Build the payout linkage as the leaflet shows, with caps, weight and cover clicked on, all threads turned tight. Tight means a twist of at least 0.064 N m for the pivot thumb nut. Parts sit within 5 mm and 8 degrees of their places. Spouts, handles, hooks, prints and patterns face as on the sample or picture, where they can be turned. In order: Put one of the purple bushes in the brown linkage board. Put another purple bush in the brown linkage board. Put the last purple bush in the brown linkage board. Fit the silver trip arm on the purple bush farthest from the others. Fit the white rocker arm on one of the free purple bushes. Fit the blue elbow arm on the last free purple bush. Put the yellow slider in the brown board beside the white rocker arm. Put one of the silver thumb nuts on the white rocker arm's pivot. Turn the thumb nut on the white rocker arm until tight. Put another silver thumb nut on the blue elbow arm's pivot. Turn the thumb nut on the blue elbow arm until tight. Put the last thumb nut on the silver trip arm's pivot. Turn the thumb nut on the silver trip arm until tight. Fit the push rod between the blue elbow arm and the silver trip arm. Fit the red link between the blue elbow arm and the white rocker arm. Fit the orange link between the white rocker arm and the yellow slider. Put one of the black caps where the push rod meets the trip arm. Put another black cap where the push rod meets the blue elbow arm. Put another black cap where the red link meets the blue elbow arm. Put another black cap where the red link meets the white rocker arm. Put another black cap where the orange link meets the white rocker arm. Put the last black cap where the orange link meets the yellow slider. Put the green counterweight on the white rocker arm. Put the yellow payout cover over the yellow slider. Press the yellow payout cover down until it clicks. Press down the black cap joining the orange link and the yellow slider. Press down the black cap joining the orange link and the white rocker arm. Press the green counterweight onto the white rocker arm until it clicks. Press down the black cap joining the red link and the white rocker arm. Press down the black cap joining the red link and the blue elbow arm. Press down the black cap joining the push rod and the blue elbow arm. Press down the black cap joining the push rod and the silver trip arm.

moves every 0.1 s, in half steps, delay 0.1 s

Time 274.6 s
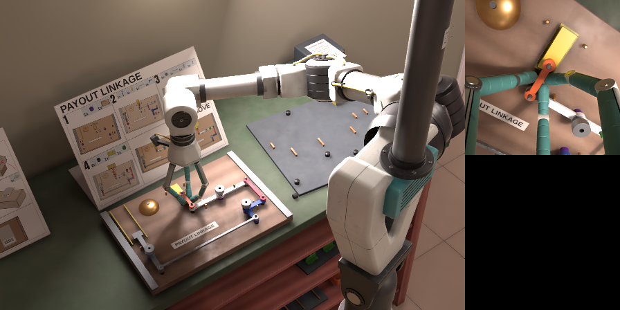C545 R455837559498600496583504556011t500485700i508506699m492506699e543761582

Rm495502501
R499494499i505501501
R499478499i504500501
R501456499
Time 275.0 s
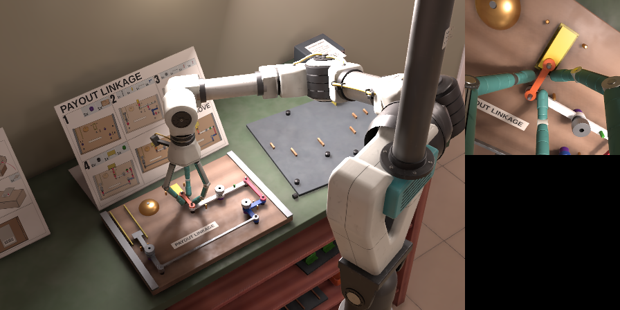C545 R455837559498600496583504556023t500483700i515510700m485509700e543761582

R520434502i500499500
R547424509i498500500
R585436520
R618456529501500499500
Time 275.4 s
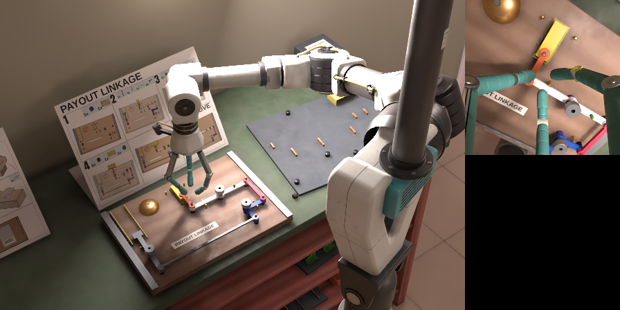C545 R459827561497600497583504556023t500483700i516509700m485509700e545758585

R642478536
R652488537
R655494537500498497500
R655498537501498496500
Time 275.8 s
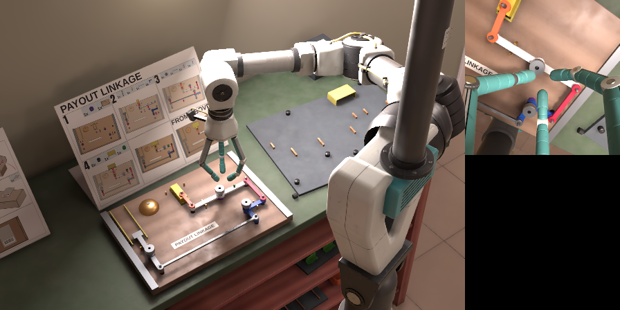C545 R481823567497600497583504556022t500483700i515509700m485509700e565755593

R652502537
R651506535503500497500
R644514534
R631526530
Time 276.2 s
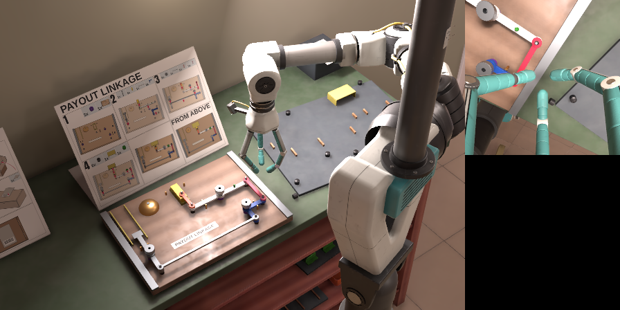C545 R507824573499600498583502556022t500483700i515509700m485509700e590751597

R607538524501500499500
R580548518
R550550511503500497500
R527544503
